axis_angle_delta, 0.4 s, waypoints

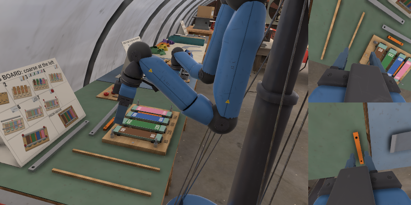R 322 -522 46, 0 0 -100, -2 -100 0, 30. L 405 216 170, 25 0 -97, 25 -97 7, 66. Base. Camera 150 914 530, 18 -91 -38, -97 -23 9

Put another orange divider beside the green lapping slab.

right position: 0.5 0.0 -1.0; rotation: -0.85 -0.08 -0.52 0.1
left position: 0.0 0.0 0.0
base: 0.0 0.0 0.0
